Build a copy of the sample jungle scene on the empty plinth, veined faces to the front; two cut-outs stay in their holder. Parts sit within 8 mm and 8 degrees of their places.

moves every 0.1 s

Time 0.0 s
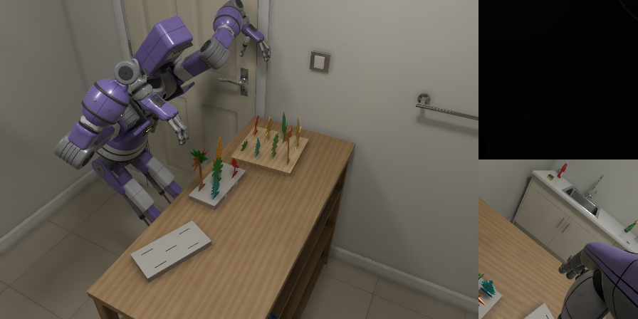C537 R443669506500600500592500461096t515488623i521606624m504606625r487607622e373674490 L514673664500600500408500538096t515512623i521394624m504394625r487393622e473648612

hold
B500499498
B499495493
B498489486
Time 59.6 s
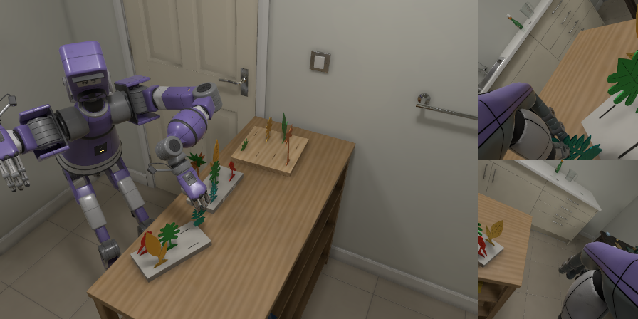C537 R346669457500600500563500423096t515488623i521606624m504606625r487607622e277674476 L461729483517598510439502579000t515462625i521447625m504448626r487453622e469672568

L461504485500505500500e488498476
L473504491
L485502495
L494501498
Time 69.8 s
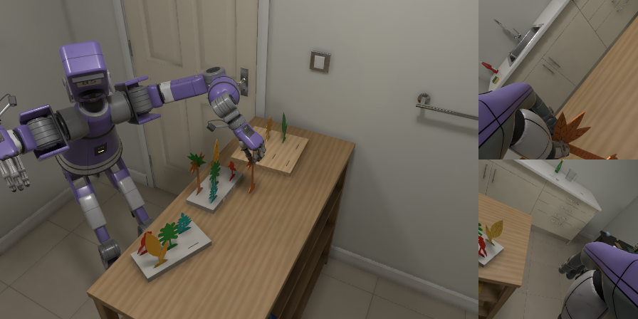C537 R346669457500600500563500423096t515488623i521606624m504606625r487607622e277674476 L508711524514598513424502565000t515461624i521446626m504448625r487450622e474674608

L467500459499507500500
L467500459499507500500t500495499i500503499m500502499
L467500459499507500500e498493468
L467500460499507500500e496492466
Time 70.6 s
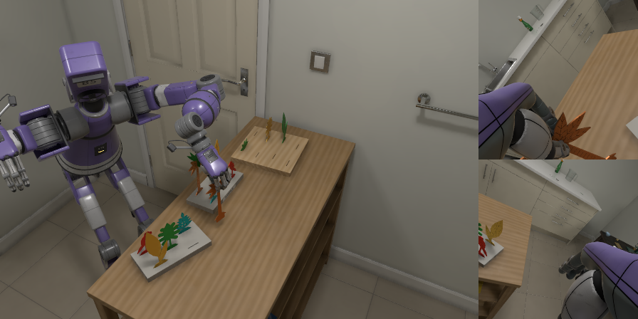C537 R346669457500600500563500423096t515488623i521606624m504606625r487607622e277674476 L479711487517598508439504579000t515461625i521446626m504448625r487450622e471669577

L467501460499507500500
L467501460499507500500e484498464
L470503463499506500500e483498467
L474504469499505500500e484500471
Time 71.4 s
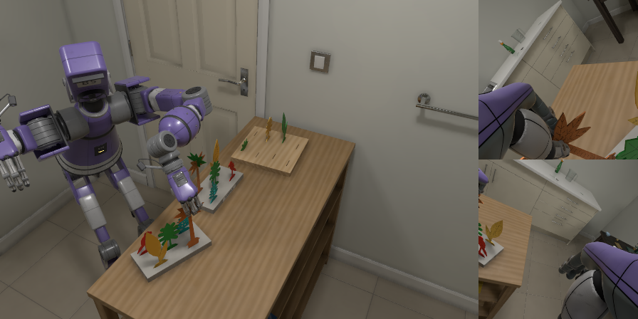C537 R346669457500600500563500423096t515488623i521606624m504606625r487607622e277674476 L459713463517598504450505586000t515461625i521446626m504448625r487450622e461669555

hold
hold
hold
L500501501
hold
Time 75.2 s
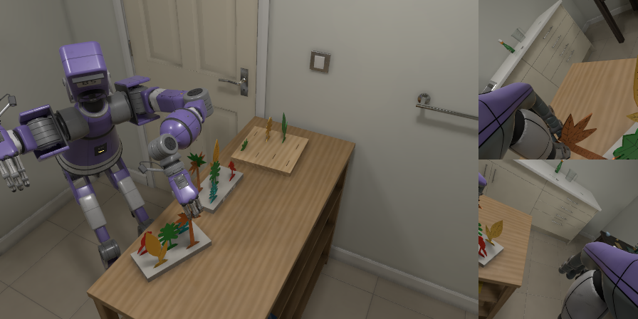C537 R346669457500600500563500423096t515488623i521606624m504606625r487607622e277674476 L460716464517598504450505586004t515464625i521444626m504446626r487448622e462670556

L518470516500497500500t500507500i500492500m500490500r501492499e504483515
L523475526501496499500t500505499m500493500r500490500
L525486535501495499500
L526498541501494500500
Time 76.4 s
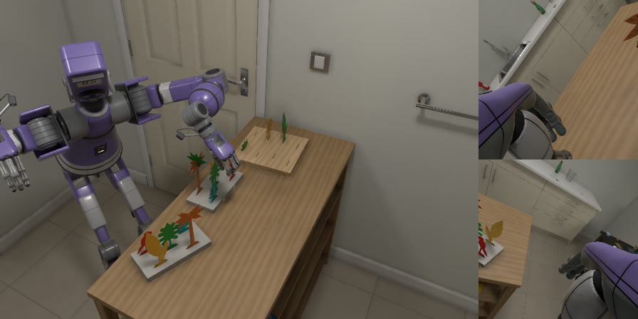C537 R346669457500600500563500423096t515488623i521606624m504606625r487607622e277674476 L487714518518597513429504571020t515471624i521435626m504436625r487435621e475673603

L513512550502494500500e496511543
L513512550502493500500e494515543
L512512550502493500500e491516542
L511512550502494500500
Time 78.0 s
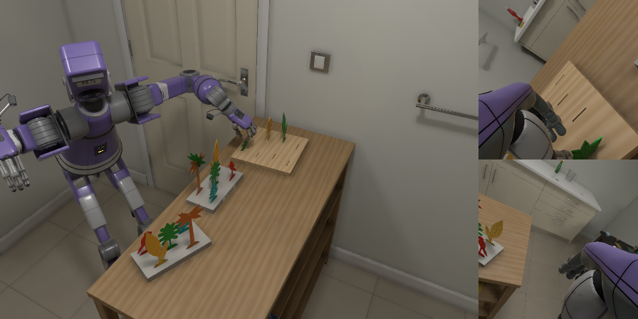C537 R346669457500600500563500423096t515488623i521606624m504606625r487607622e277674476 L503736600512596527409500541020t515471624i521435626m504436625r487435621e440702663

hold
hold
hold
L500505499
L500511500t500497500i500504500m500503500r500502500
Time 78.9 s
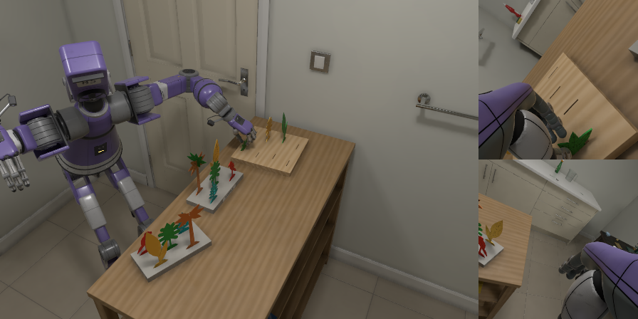C537 R346669457500600500563500423096t515488623i521606624m504606625r487607622e277674476 L503744600512595527409500541014t515468624i521439625m504438625r487439621e439702664

L500504500e499504500
Li500502500
Lt500499500
Lt500502501i500499501m500501501r500502500
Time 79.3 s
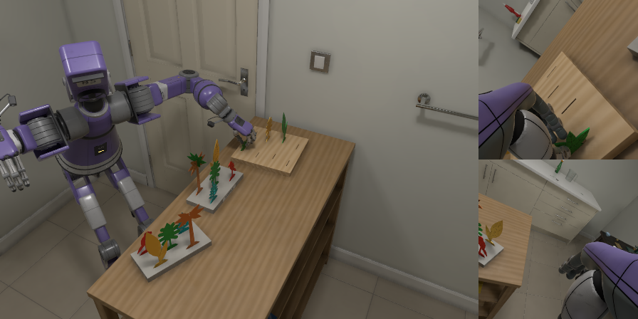C537 R346669457500600500563500423096t515488623i521606624m504606625r487607622e277674476 L503745600512596527409500541010t515465623i521442625m504439625r487439621e439703664

Lt500499501i500504500m500504500r500504500
Lm500504500r500504500
Lt500497500i500505500m500505500r500504500
Lt500496500i500504500m500504500r500504500
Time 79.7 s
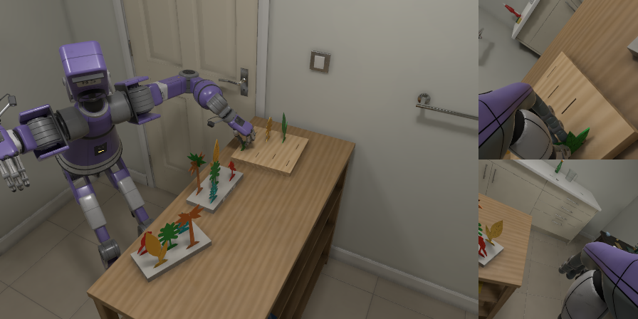C537 R346669457500600500563500423096t515488623i521606624m504606625r487607622e277674476 L503745600512596527409500541004t515464624i521446625m504444625r487444621e439703664

Li500504500m500505500r500505500
Lt500496500m500505500r500505500
Lt500499500i500501500m500499500r500505500
Lt500496499i500502499m500499500
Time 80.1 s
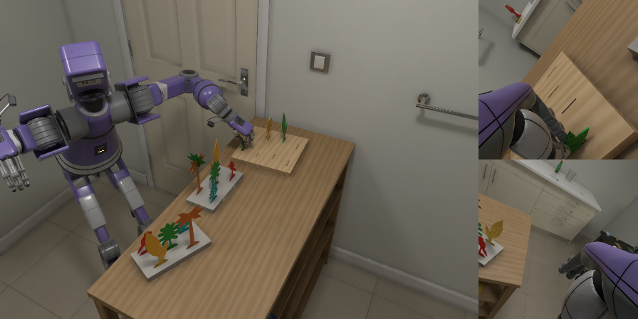C537 R346669457500600500563500423096t515488623i521606624m504606625r487607622e277674476 L503744600512596527409500541000t515462625i521448626m504448625r487449622e439703664

L500497500
L500494500t500495499i500504499m500502500
L500489500r501501500
L500484500
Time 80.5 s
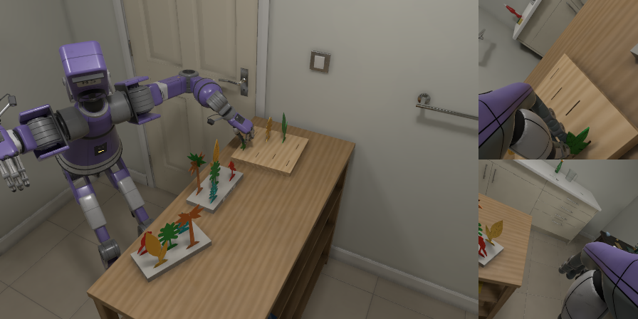C537 R346669457500600500563500423096t515488623i521606624m504606625r487607622e277674476 L503741600512596527409500541000t515462625i521448626m504448625r487451622e439702663

L500485500
L500488499
hold
L500498500
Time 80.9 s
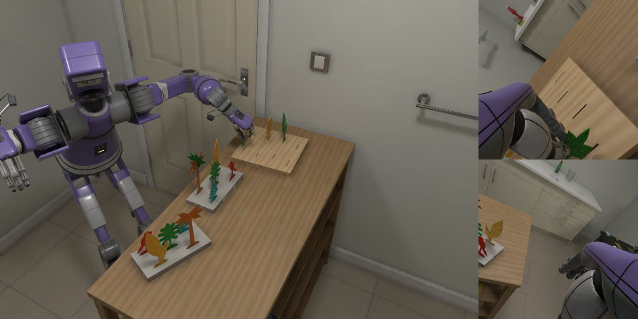C537 R346669457500600500563500423096t515488623i521606624m504606625r487607622e277674476 L503737600512595527409500541000t515462625i521448626m504448625r488451622e440702663

hold
hold
L498497493500503500500
L495493485500506500500
L492486474500511500500e512497493
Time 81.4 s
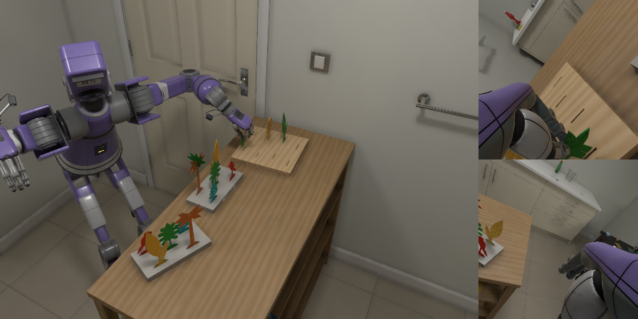C537 R346669457500600500563500423096t515488623i521606624m504606625r487607622e277674476 L502735597514596526411500545000t515462625i521448626m504448625r488451622e441701662

L489481465500515500500e518496488
L489479459501517500500t501495498
L489477456501519500500
L489477455500519500500
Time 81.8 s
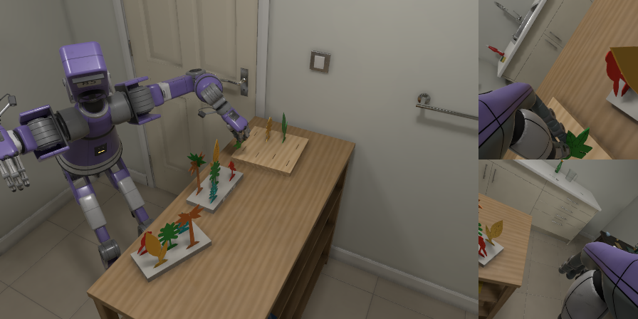C537 R346669457500600500563500423096t515488623i521606624m504606625r487607622e277674476 L498726580520595523425500566000t516461624i521448626m504448625r488451622e451697655

L489477455499519499500
L490477455500519499500
L491478455500519500500
L491480456500519500500
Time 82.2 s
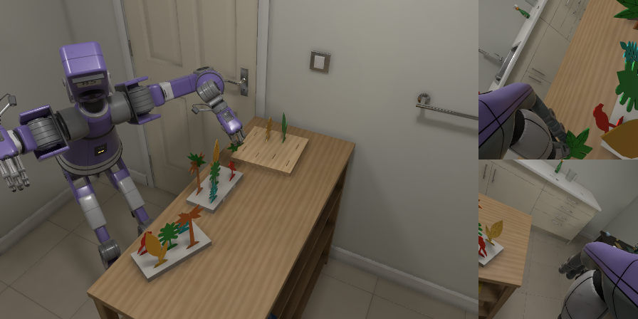C537 R346669457500600500563500423096t515488623i521606624m504606625r487607622e277674476 L494717562526595518444500583000t516461624i521448626m504448625r488451622e461690644

L491481455500519500500
L492484455499519500500e515481470
L492488456499519499500e513482471
L492489455499519499500e512483469
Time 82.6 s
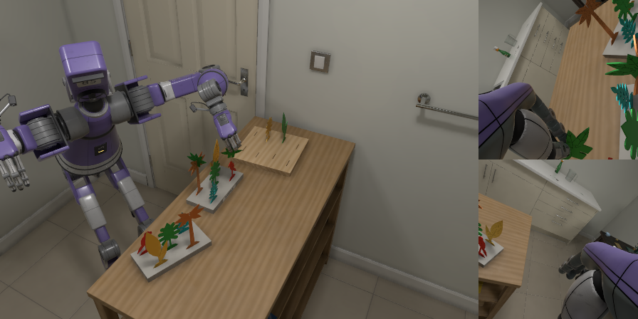C537 R346669457500600500563499423096t515488623i521606624m504606625r487607622e277674476 L490709539531595508474500597000t516461624i521448626m504448625r488451622e469681631

L491491456500519500500e511486467
L491490456500519500500e509485467
L490490455499519499500
L489489457499518499500
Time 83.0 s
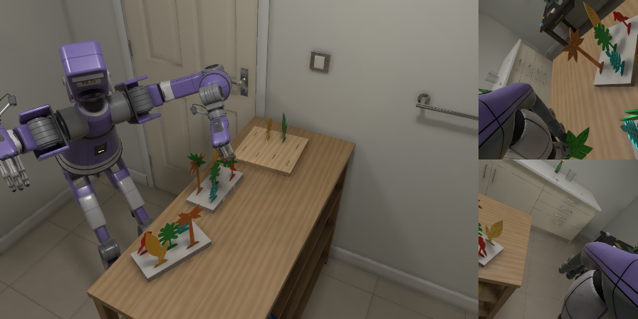C537 R346669457500600500563500423096t515488623i521606624m504606625r487607622e277674476 L487705522532595500499500600000t516461624i521448626m504448625r488451622e473675616

L488490456499519500500
L486490456499519500500
L485490457499519499500
L483490459499519499500e498492461
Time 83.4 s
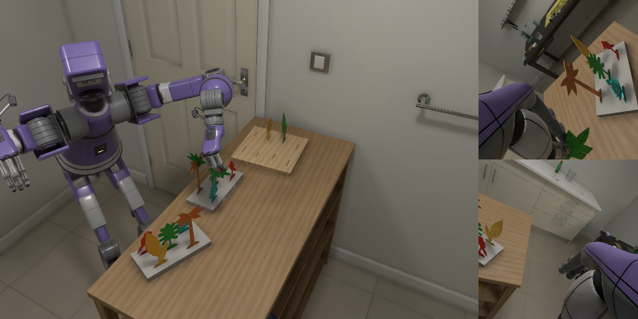C537 R346669457500600500563500423096t515488623i521606624m504606625r487607622e277674476 L480700499531594489531500595000t516461624i521448626m504448625r488451622e474671598

L481489459499519499500e495491460
L480490461499518499500i499505498
L477491460499519500500
L476493461499519500500
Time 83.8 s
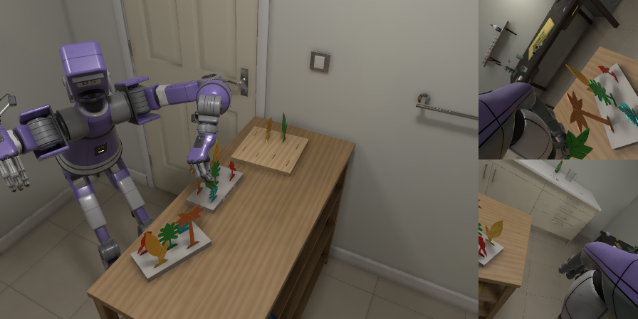C537 R346669457500600500563500423096t515488623i521606624m504606625r487607622e277674476 L471695481527594480557501582000t515462624i521449626m504448625r488451622e472669580

L474497462500518499500
L476505467499516499500
L479512472499514500500e488507471
L486513482500509500500e491504480
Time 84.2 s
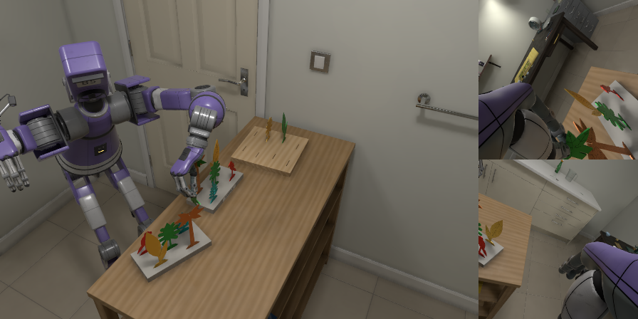C537 R345669457500600500563500423096t515488623i521606624m504606625r487607622e277674476 L460697466522594473576501565000t515462624i521449626m504448625r488451622e466671563

L492510490500505500500
L497505497
hold
L500500500
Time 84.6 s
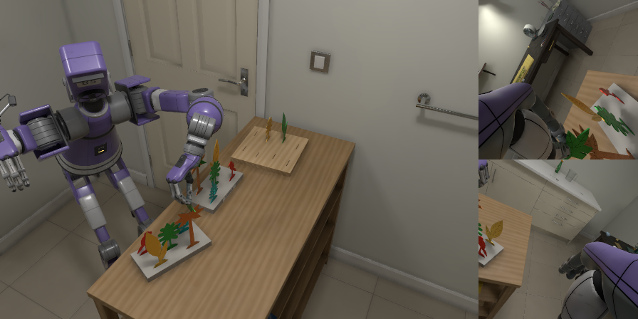C537 R346669457500600500563500423096t515488623i521606624m504606625r487607622e277674476 L458700464521594472579501562000t515462624i521449626m504448625r488451622e465672560

hold
L500500500499500500500
L500501500
L500503500498500501500
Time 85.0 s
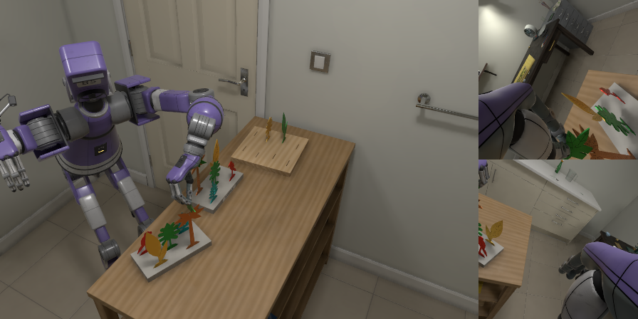C537 R346669457500600500563500423096t515488623i521606624m504606625r487607622e277674476 L458700463521594471579502562000t515462624i521449626m504448625r488451622e465673560

L500504499498500501500
L501503500498500501500
L500502500
L500501500
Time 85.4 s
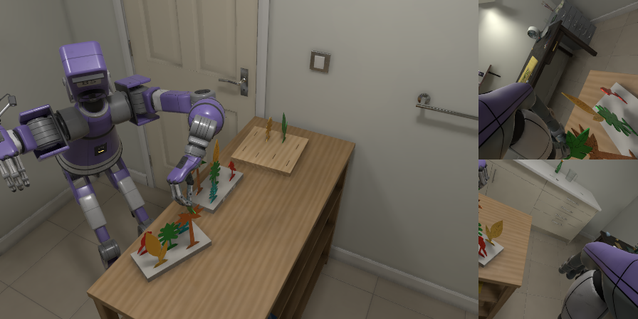C537 R346669457500600500563500423096t515488623i521606624m504606625r487607622e277674476 L458701463519593469579504562000t515462624i521449626m504448625r488451622e466674561

hold
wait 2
L500500500501500500500
L500501500
L500502500
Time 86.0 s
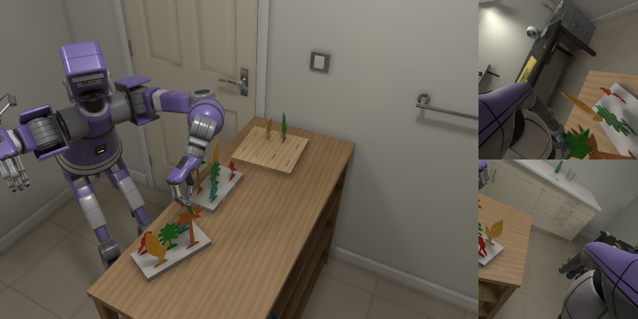C537 R346669457500600500563500423096t515488623i521606624m504606625r487607622e277674476 L458701463519593470579504562000t515462624i521449626m504448625r488451622e466674561

L500503500
L500502500
L500501500
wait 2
L500501500
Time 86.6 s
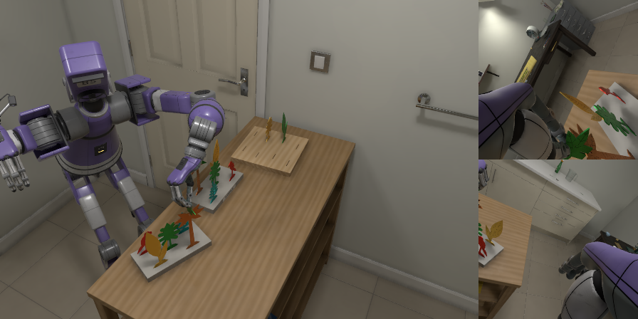C537 R346669457500600500563500423096t515488623i521606624m504606625r487607622e277674476 L458702463519593470579504562000t515462624i521449626m504448625r488451622e466675561

L500503500
L501504499
L501503499
L501503499499500500500
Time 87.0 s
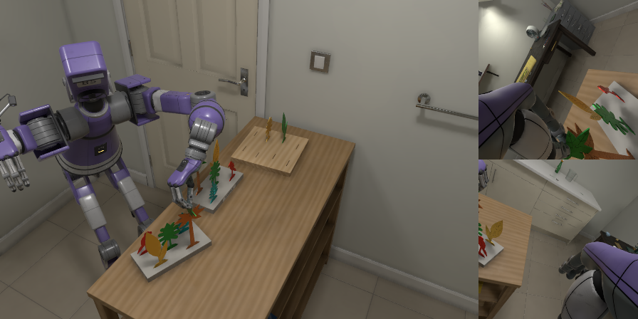C537 R346669457500600500563500423096t515488623i521606624m504606625r487607622e277674476 L459704463519593470579504562000t515462624i521449626m504448625r488451622e466675561

L501503500
L500502500
L500501500
hold
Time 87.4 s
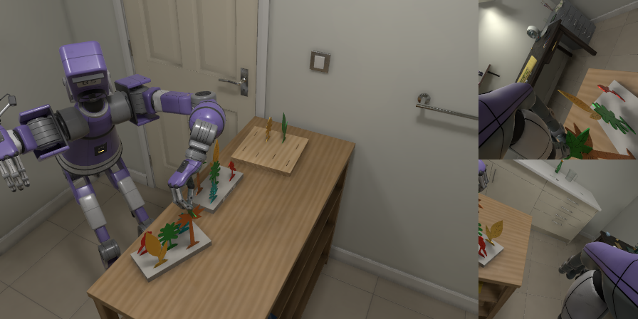C537 R346669457500600500563500423096t515488623i521606624m504606625r487607622e277674476 L459705463519593469579504562000t515462624i521449626m504448625r488451622e466676561

hold
hold
L500500500499500501500
hold
L500500499499500501500
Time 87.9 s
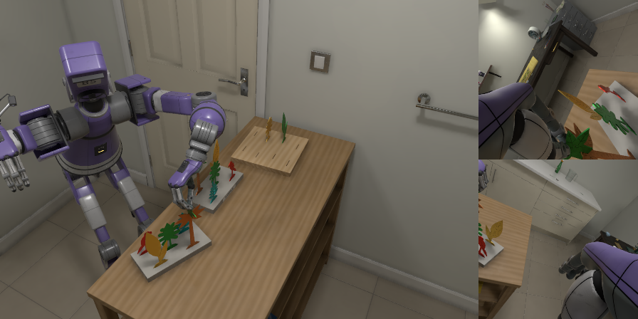C537 R346669457500600500563500423096t515488623i521606624m504606625r487607622e277674476 L459705463519593468579505562000t515462624i521449626m504448625r488451622e467677562

hold
L500500500
hold
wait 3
L500500500500499499500
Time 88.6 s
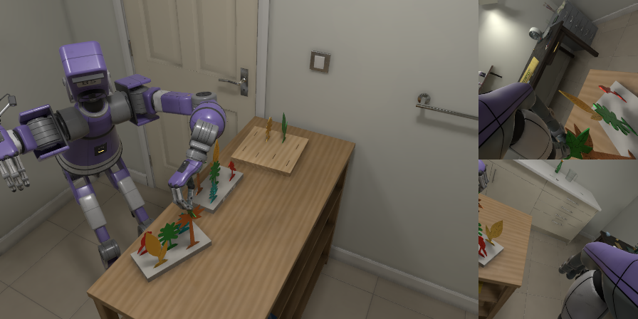C537 R346669457500600500563500423096t515488623i521606624m504606625r487607622e277674476 L459705463518593468579506562000t515462624i521449626m504448625r488451622e467677562

L500501500
L500503500
hold
L500502500
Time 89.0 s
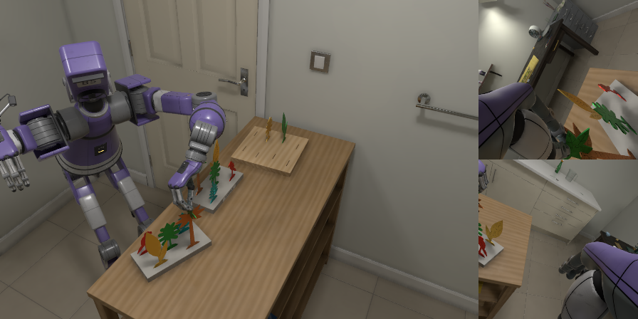C537 R346669457500600500563500423096t515488623i521606624m504606625r487607622e277674476 L459705463519593468578506562000t515462624i521449626m504448625r488451622e467677562

L500501500
hold
hold
L501502500499500502500
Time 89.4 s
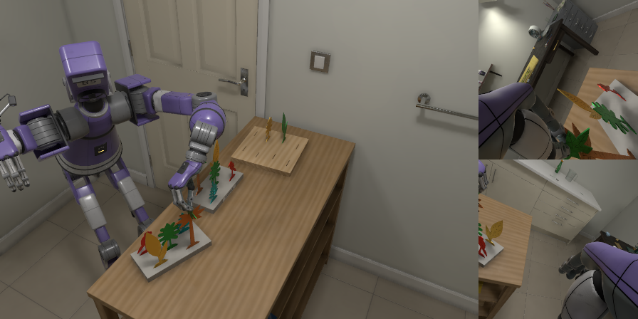C537 R346669457500600500563500423096t515488623i521606624m504606625r487607622e277674476 L459706463519593468578506562000t515462624i521449626m504448625r488451622e467677562

L501503501498500503500
L502503502497500504500
L501503502497500504500
L501504501498500503500
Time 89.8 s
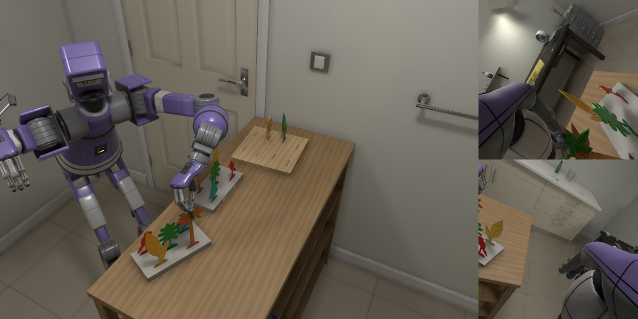C537 R346669457500600500563500423096t515488623i521606624m504606625r487607622e277674476 L459707463514592464577513562000t515462624i521449626m504448625r488451622e469680564

L501503501498500503500
L501504501497500504500
L502503501497500504500
L501502501
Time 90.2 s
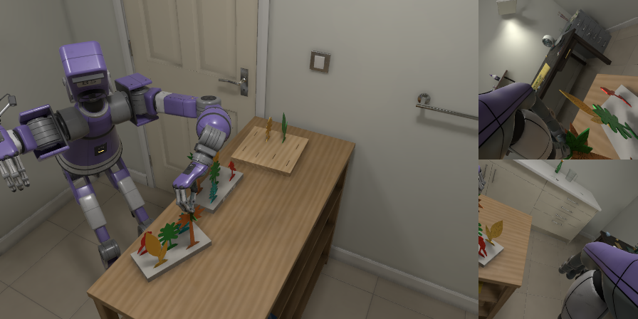C537 R346669457500600500563500423096t515488623i521606624m504606625r487607622e277674476 L460709463509591461577519561000t515462624i521449626m504448625r488451622e470683566

hold
hold
hold
Lt500496499i500503499
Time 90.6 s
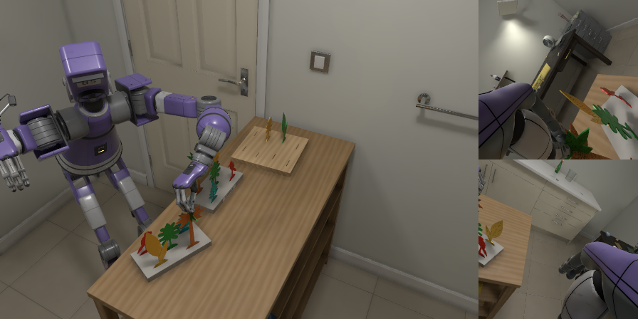C537 R346669457500600500563500423096t515488623i521606624m504606625r487607622e277674476 L459709463509591461577519561000t515462624i521449626m504448625r488451622e470683566

Lt500499500i500501500
Lt500501500i500499500m500499500r500499500
Lt500501500i500499500m500498500r500498500
Lt500502500i500498500m500497500r500497500
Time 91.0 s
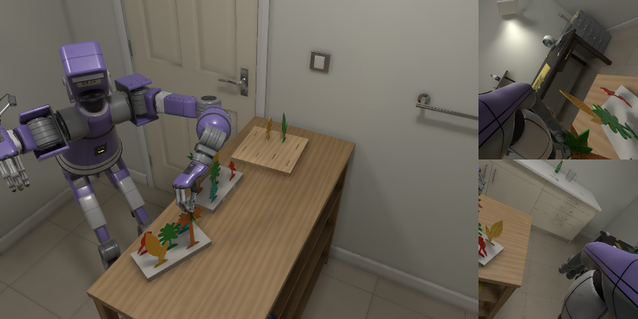C537 R346669457500600500563500423096t515488623i521606624m504606625r487607622e277674476 L459709463509591461577519561001t515463624i521447626m504447625r488449622e470683566

Lt500503500i500497500m500497500r500497500
Lt500506500i500493500m500493500r500493500
Lt500504500i500492500r500492500
Lt500502500r500492500
